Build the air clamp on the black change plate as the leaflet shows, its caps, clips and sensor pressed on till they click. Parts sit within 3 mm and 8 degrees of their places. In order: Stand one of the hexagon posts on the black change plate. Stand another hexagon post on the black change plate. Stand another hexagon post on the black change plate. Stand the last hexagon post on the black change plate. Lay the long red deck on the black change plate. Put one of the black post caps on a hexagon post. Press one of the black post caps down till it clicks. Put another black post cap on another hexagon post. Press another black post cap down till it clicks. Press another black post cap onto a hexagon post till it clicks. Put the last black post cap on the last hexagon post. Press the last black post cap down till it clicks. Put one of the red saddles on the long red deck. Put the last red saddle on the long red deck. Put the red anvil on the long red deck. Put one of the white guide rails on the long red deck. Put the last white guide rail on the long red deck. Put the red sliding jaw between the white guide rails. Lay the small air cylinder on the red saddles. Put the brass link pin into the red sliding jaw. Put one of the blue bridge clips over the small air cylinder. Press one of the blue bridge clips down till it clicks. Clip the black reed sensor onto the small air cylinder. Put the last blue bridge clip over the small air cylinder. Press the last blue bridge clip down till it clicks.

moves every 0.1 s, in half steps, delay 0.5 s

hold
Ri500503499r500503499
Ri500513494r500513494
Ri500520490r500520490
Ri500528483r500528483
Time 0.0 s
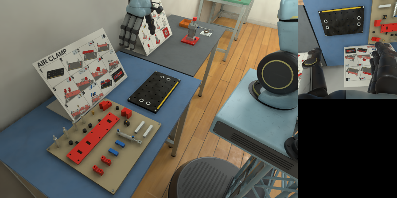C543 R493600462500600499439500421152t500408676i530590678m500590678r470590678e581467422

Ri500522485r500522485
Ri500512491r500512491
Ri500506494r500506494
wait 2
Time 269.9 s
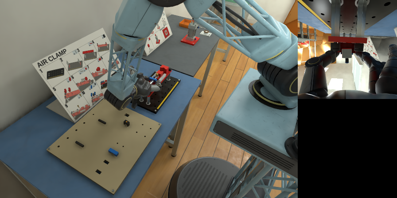C543 R508648444547534582413500550047t500464676i530621659m500534678r470621660e507515364

R504486508446500532500t500509500m500491500e590406543
R506488509449500532500t500511500i500501500m500489500e585418557
R506488509455500526500t500512500m500488500e571436561
R504490508460502523500t500504499i500499501m500495499r500499501e562448567
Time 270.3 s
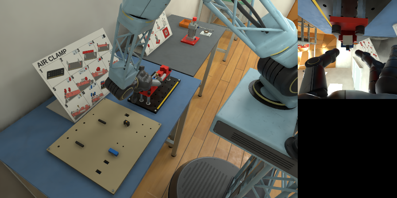C543 R508642444544546577413501550047t500464676i530624657m500535678r470624657e515504365

R504494508462502521500t500507498i500495504m500491497r500494505e559458575
R506494509466500519500t500503500i500499500m500497500r500501500e555466574
R504494508470500517500t500502500m500498500r500501499e548474569
R504496505472500517500t500503499i500503497m500495499r500497502e542480564
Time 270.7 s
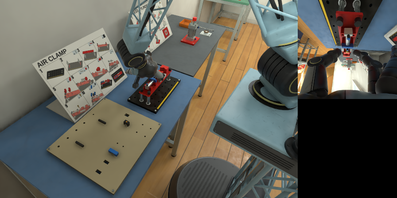C543 R509640445528582550413500549028t500473676i530626656m500525679r470624657e536482376

R504498505474502515500t500499500i500506494m500500501r500501499
R505498506474502515500t500501501m500501501e538488566
R505498506475500514500t500500501e535492559
R505498506480500510500e529496552
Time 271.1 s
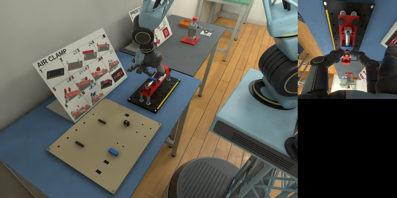C543 R509639446515595527413500549014t500479675i530618663m500517677r470623659e547474390

R508500509485500506500e522498544
R505502506489500504500e511500528
R502504501e503502512
Re499502504
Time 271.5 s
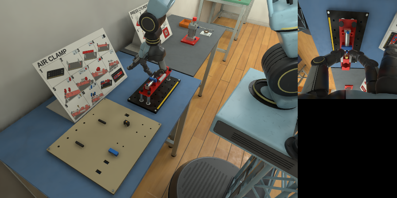C543 R509638447506599511413499549013t500480675i530618663m500516678r470623658e553472399

hold
hold
hold
hold
